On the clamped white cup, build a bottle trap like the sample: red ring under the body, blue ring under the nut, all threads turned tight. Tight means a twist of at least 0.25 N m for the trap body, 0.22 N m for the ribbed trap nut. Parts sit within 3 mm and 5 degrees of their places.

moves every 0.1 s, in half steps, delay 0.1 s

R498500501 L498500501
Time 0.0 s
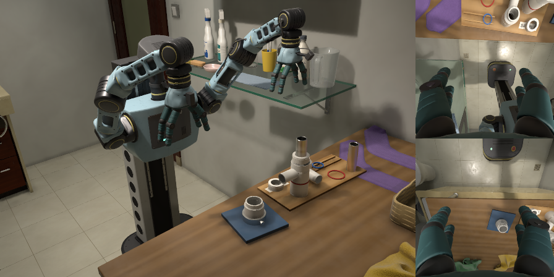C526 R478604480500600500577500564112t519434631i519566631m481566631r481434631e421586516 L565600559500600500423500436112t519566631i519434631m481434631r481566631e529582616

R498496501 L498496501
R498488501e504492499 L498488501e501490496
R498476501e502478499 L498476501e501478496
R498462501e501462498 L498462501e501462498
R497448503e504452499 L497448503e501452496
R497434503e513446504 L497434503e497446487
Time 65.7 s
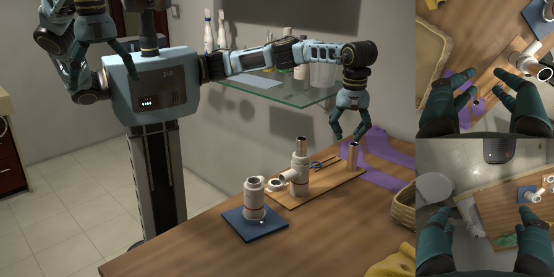C526 R441553443500600500593500537112t519434631i519566631m481566631r481434631e399535496 L597614487499600499404499526029t519522631i519478631m481478631r481522631e563571557

L576562629501472498500
L559570629500476500500
L545570619500480500500
L535562605502484501500
L526550584502486501500
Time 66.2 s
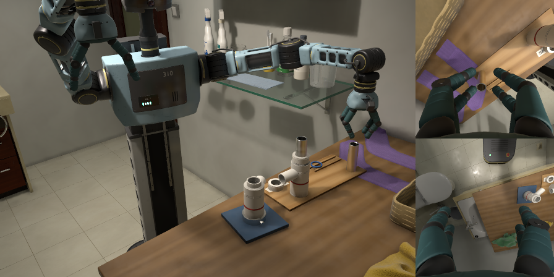C526 R441553443500600500593500537112t519434631i519566631m481566631r481434631e399536496 L611626511499600499401500510029t519522631i519478631m481478631r481522631e570578577

L517538563
L511524543500494500500
hold
hold
hold
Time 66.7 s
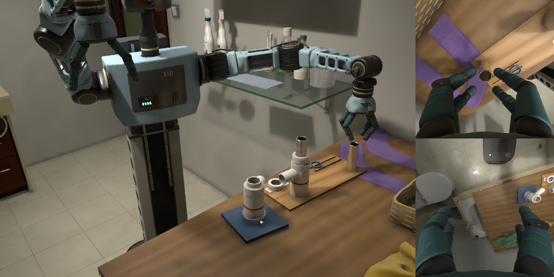C526 R441553443500600500593500537112t519434631i519566631m481566631r481434631e399536496 L614632521499600499400499505029t519522631i519478631m481478631r481522631e570580584

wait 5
L496498501
L494498500
hold
hold
hold
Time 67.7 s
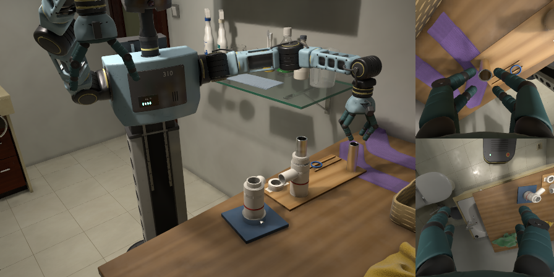C526 R441553443500600500593500537112t519434631i519566631m481566631r481434631e399536496 L614633521499600499400499505029t519522631i519478631m481478631r481522631e570580584

L496520505501498498500
L495542509
L495568509
L496578507501498498500
L496576505
L497562503
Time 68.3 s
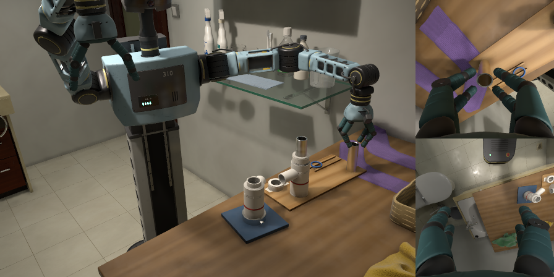C526 R441553443500600500593500537112t519434631i519566631m481566631r481434631e399536496 L614644522500600500400500504029t519522631i519478631m481478631r481522631e570583585

L497540503
hold
hold
Lt500494500i500505500m500505500r500495500
hold
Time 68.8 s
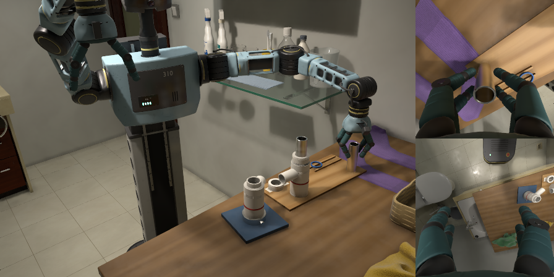C526 R441553443500600500593500537112t519434631i519566631m481566631r481434631e399536496 L614649522500600500400500503026t519521631i519479631m481479631r481521631e571584585

Lt500494500i500505500m500505500
Lt500494500i500505500m500505500r500495500
Lt500494500i500505500m500505500r500495500
Lt500494500i500505500m500505500
Lt500494500i500505500m500502500r500495500
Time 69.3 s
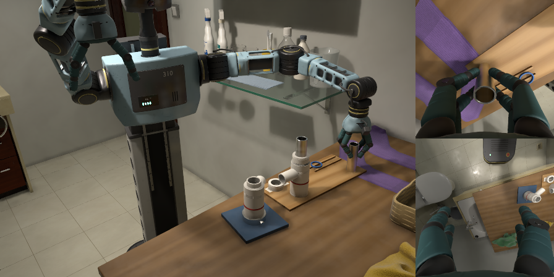C526 R441553443500600500593500537112t519434631i519566631m481566631r481434631e399536496 L614649522500600500400500503010t519512631i519486631m481485631r481515631e571585585

Lt500494500i500505500m500500499r500495500
Lt500498499i500502499m500503499r500499499
Lt500496497i500506497m500509497r500494497
Lt500494496i500510495m500513496r500491496
hold
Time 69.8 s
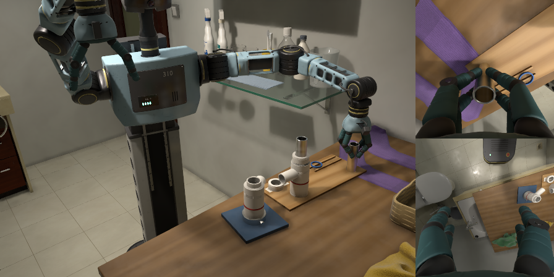C526 R441553443500600500593500537112t519434631i519566631m481566631r481434631e399536496 L614649522500600500400500503003t519508631i519489631m481486631r481512631e571585585

L496498501
hold
hold
hold
L498472501
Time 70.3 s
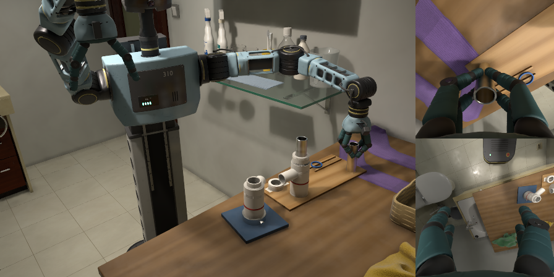C526 R441553443500600500593500537112t519434631i519566631m481566631r481434631e399536496 L613649522500600500400500503001t519507630i519490630m481488631r481512631e571585585

L497444497
L491406479e497470482
L485382458
L476366431
L469360410
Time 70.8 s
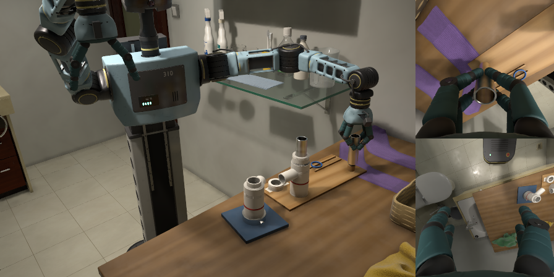C526 R441553443500600500593500537112t519434631i519566631m481566631r481434631e399536496 L612634517500600500400500503000t519507630i519491630m481488631r481512631e570580582

L465360397
L460362391
L449370388
L435384386
L410410385
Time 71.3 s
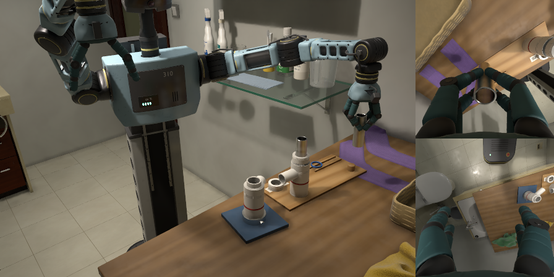C526 R441553443500600500593500537112t519434631i519566631m481566631r481434631e399536496 L607611499500600500400500503000t519507630i519491630m481488631r481512631e563569559

L387438387
L367466392
L357484397
L349494403
L345500408
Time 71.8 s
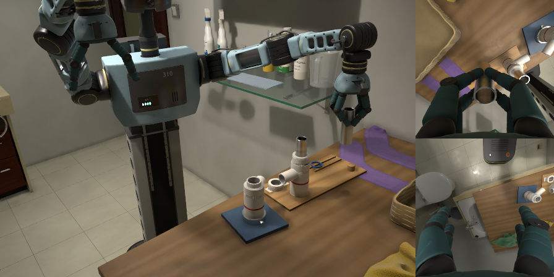C526 R441553443500600500593500537112t519434631i519566631m481566631r481434631e399536496 L585601477501600500400501503000t519507630i519491630m481488631r481512631e553565544

L338506425e460492458
L333512444e472490473
L330520469
L334524490
L349528505
